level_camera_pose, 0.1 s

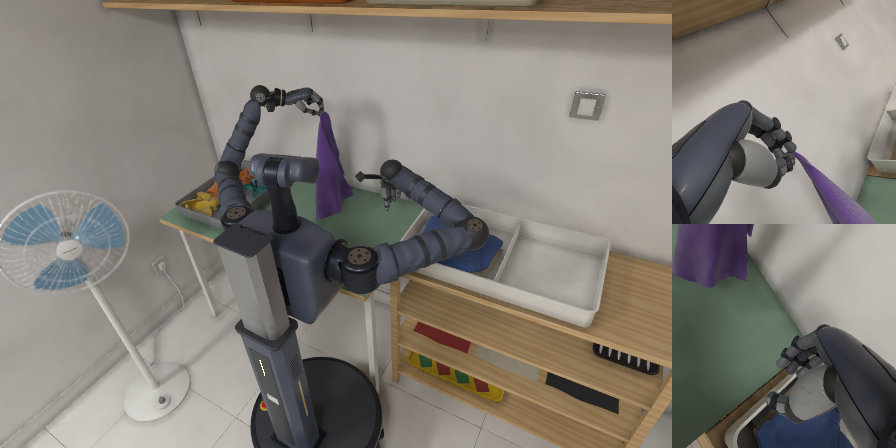R 103 877 1265, 0 100 0, 6 0 100, 32, tips 15 24 124, 21 70 125, 4 70 125, -12 71 121, -28 72 109. L -118 612 1509, 61 78 11, -78 62 -12, 0, tips 15 -42 122, 23 -56 125, 6 -50 123, -10 -43 56, -22 -42 51. Base. Camera 1880, -6 60 80, 100 9 0
R526719566500600500506500600032t500500500i500500500m500500500r500500500l500500500 L471653627561578511422562488000t500500500i500500500m500500500r500500500l500500500 B500500500

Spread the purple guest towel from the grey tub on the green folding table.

Rt500499500m500501500r499500501 L471653626561579504421561497000t501494498i499505498m500501499l501500500
